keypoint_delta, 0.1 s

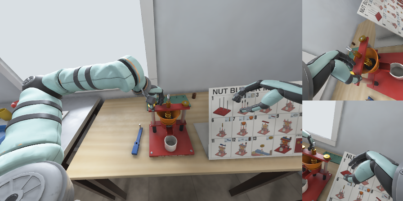R 246 217 223, -46 86 23, 15 -18 97, 26, tips 13 20 105, 20 59 105, 6 59 105. L -2 279 309, 0 100 0, -63 0 -78, 33, tips 12 -17 105, 17 -62 106, 3 -63 105. Base. Head 28 29. Camera 1325, -6 63 78, 100 9 0

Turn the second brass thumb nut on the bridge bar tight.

R500500499501498505499500496t500500500m500499500 L476499522504501504498500497t500500500i500501499m500500500 B500500500 E500500
